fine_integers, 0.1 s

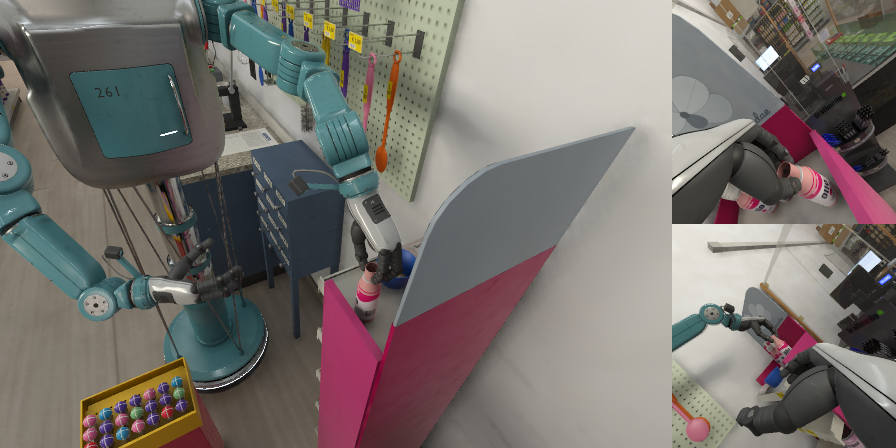R 484 65 69, -31 95 4, 95 31 7, 69, tips 42 4 122, 21 88 126, 4 88 126. L 694 272 152, 3 2 -100, -99 -17 -3, 16, tips 16 -30 124, 21 -62 125, 4 -60 126. Camera 981 17 581, -64 40 -66, 49 87 5
48446,6516,6871,-9080,-13447,-10429,6942,4158,362,12202,2103,8801,12566,395,8807,12560,69381,27219,15237,-23722,20038,-86,1587,1561,-3008,12404,2114,-6171,12547,429,-6018,12555

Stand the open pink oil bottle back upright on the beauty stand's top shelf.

48448,6460,6897,-9078,-13447,-10435,6920,4153,374,12205,2094,8716,12508,398,8824,12586,69310,27008,14337,-23718,20031,-105,93,1563,-4389,12013,2058,-5392,12315,468,-5402,12285
